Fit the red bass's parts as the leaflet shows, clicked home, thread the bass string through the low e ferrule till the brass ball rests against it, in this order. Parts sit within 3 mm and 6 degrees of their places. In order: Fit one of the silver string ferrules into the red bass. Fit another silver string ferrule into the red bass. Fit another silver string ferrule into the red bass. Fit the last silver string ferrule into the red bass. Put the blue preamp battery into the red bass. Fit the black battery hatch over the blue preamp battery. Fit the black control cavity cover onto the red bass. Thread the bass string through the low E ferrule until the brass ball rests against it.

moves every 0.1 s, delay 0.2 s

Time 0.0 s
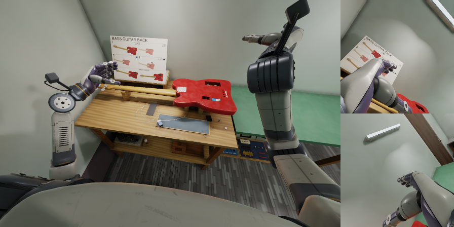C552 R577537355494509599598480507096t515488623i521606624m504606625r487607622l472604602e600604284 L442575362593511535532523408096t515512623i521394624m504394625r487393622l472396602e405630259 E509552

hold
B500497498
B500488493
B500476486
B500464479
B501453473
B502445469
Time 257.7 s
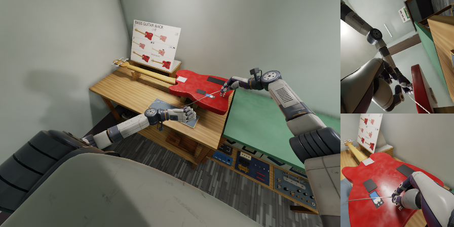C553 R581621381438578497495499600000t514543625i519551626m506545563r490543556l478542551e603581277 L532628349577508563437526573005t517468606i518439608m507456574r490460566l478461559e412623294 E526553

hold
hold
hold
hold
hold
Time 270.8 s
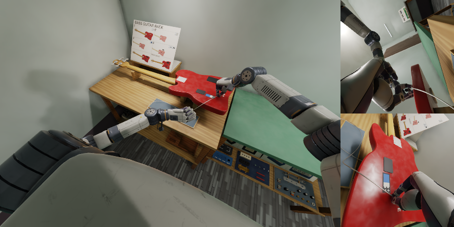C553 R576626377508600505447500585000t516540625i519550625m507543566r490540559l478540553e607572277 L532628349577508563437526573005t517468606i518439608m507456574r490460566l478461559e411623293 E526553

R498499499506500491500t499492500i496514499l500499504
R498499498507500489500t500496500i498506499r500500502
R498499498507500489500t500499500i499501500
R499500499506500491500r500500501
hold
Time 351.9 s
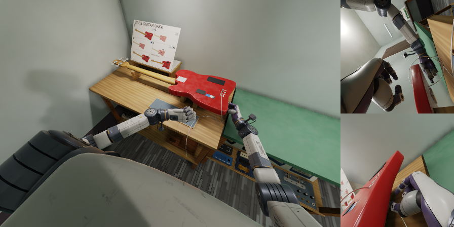C553 R586647376422507562563500578009t515530625i516564625m506543574r490540566l479539559e589624250 L532628349577508563437526573005t517468606i518439608m507456574r490460566l478461559e411623293 E526553

R488498506t500503499
Rt501509498i501492498m500500498r500500498l500501499
Rt500504499i500497499m499500500r500500499l500501500
Rt500508498i501493498m500500497r500500498l500501498
Rt501511496i502489496m500500497r500500497l501500497
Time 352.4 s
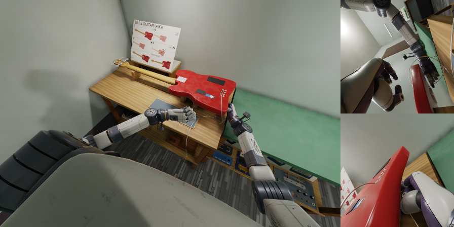C553 R581646378422507563563500578000t516539623i516556624m506543573r490540565l479539559e587624252 L532628349577508563437526573005t517468606i518439608m507456574r490460566l478461559e411623293 E526553

Rt502515494i503485494l501500497
R501503501498499497500m500500497r500500497l501501498
R502507502496499494500t501512495m500500497r500500497l500500498
R504512502493500491500m500500497l500500498
R505516501490500489500i501488495m500500497r500500497l500500498
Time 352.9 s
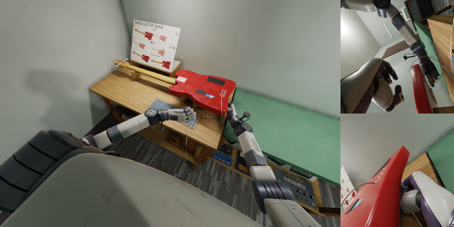C553 R582647379422511562562500578000t516543622i518552623m506543569r490540561l479540555e588623252 L532628349577508563437526573005t517468606i518439608m507456574r490460566l478461559e411623293 E526553

R507515499489500487500m500500497l500501498
R509515496489500486500m500500497r500501498l500501498
R511515493489500486500t501513495l500501498
R512513491489500486500m500501498r499501499
R516511487490500487500r499501499l500501499
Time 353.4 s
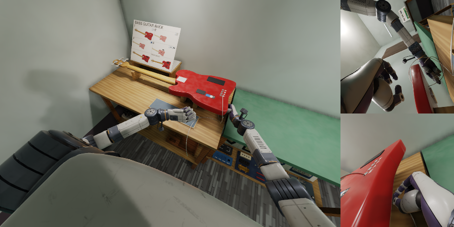C553 R585656377428538557562500578000t516543622i517553623m506544564r491541558l478541552e600616252 L532628349577508563437526573005t517468606i518439608m507456574r490460566l478461559e411623293 E526553

R521509483491500488500i502487495m500501499
R526507479492500491500i502487494r500501499
R529504478494499493500r500502499
R526503478496499496500i503486494
R522501481497499497500
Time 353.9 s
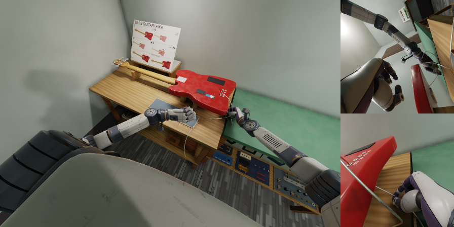C553 R596660369437558551563500578000t516543622i517552623m506545563r490542556l478542551e617597251 L532628349577508563437526573005t517468606i518439608m507456574r490460566l478461559e411623293 E526553

R513500488498500498500t501508497i502491497m500500502r500499502l500499501
R506500496t500499500i499500499m500500506r500499504l501498505
Rt500492502i498506501m500499510r500497507l501497506
Rt500492502i499507502m500499508r500498507l501498506
Ri499505502m500499505r500499505
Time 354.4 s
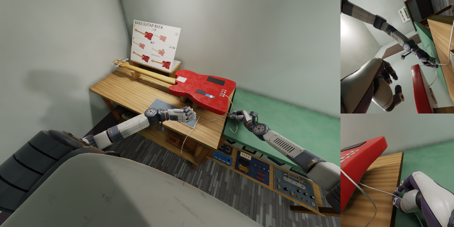C553 R602660363438561549563500578000t515541623i518554624m506544569r490541560l479540555e621594248 L532628349577508563437526573005t517468606i518439608m507456574r490460566l478461559e411623293 E526553

R499499501t500492501i498507501r500500502
R495497503502499503500r500500502l500500502
R493495505504499506500t500495500r500500501l500500501
R491494506507500509500
R491490509509501511500
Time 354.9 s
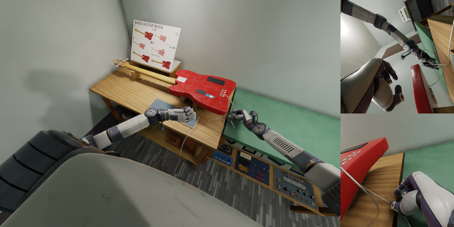C553 R601659365435558550562501579009t515530625i516564626m506543574r490540566l479539560e619600246 L532628349577508563437526573005t517468606i518439608m507456574r490460566l478461559e411623293 E526553

R489490509510501513500
R487489510511500513500
R487489510512500514500
R487489511512501514500
R487489511511501514500
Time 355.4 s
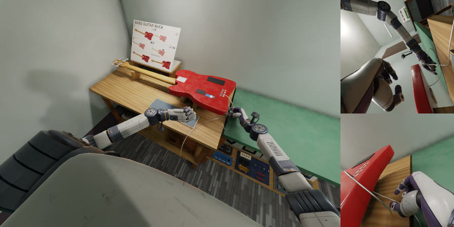C553 R594653370426534558562500579010t515529624i515564626m506543574r490540566l479539559e603618244 L532628349577508563437526573005t517468606i518439608m507456574r490460566l478461559e411623293 E526553

R487490510510500513500
R489492508508500511500
R492494507506500508500
R496495504504501504500
hold
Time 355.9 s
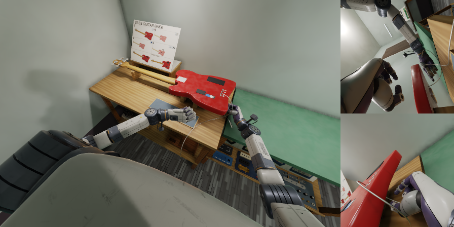C553 R589648374422509562562501578010t515529624i515564626m506543574r490540566l479539559e590623250 L532628349577508563437526573005t517468606i518439608m507456574r490460566l478461559e411623293 E526553

R500500500
hold
hold
hold
hold
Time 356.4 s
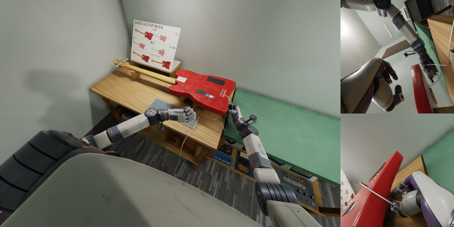C553 R588647375422507562563500578010t515529624i515564626m506543574r490540566l479539559e589624250 L532628349577508563437526573005t517468606i518439608m507456574r490460566l478461559e411623293 E526553

hold
hold
hold
hold
hold
